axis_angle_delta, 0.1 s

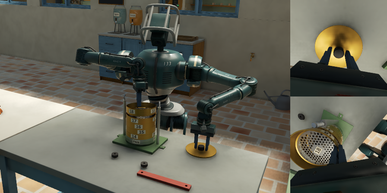R 351 -38 184, 11 5 -99, -90 -42 -12, 3. L 422 300 23, 0 0 -100, -17 -99 0, 42. Base. Camera 1784 342 727, -92 -22 -32, -24 97 3

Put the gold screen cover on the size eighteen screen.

right position: -0.5 -0.2 0.0; rotation: -0.32 0.95 0.00 1.6; gripper: 0.0
left position: -0.1 0.0 0.0; gripper: 0.2
base: 0.0 0.0 0.0
